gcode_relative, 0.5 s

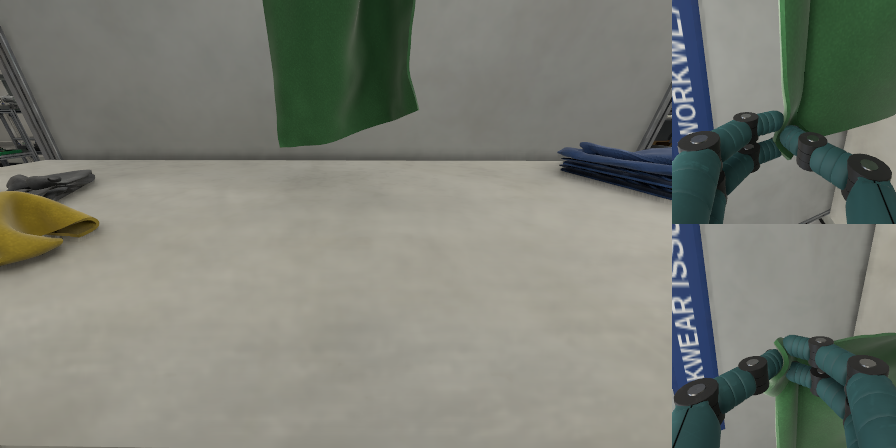R 607 -118 1342, 90 -2 -43, -43 -8 -90, 0, tips 0 -8 143, 12 7 144, -12 8 144. L 607 99 1337, 90 -1 -43, -43 1 -90, 0, tips 0 6 142, 12 -8 145, -12 -6 144. Base. Head 0 25. Camera 188 0 945, 91 0 -42, 0 -100 0

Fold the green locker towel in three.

T1 G91 G1 X68.7 Y-2.7 Z-17.7 A-4.0 B-5.1 C2.0 S0.0
T2 G91 G1 X69.8 Y0.7 Z-17.6 A0.0 B-5.2 C-0.1 S0.0
